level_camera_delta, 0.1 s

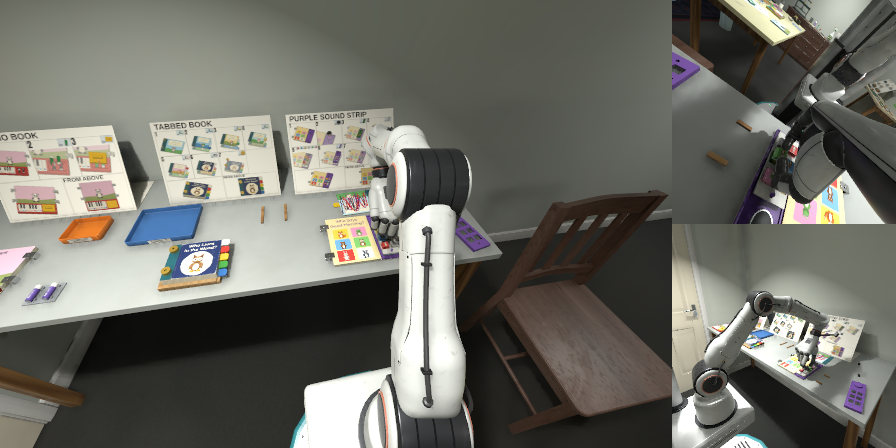R 175 605 561, 1 100 -1, 18 -1 -98, 4, tips 25 48 154, 26 83 157, 9 64 89, -14 61 80, -31 59 72. Base. Camera 639, 0 70 71, 100 0 0

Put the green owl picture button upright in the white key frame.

R500504500500501502496t501508497i501493497m500500500r500500500l501500500 B500500500
